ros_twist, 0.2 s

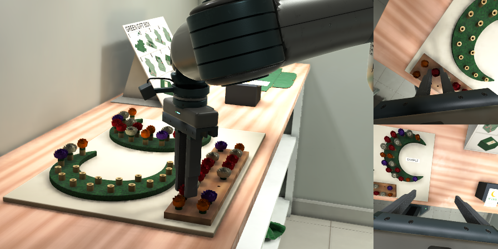R 516 -300 1103, 0 0 -100, 0 -100 0, 128. L 447 297 910, 0 0 -100, 73 -68 0, 25. Base. Camera 178 1230 1317, 27 -92 -28, -96 -29 4

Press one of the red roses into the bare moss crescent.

right_twist: {linear: {x: 0.000, y: 0.000, z: 0.000}, angular: {x: 0.00, y: 0.00, z: 0.00}}
right_gripper: {position: 0.128}
left_twist: {linear: {x: 0.005, y: -0.002, z: 0.109}, angular: {x: 0.00, y: 0.01, z: 0.02}}
left_gripper: {position: 0.000}
cmd_vel: {linear: {x: 0.000, y: 0.000}, angular: {z: 0.00}}
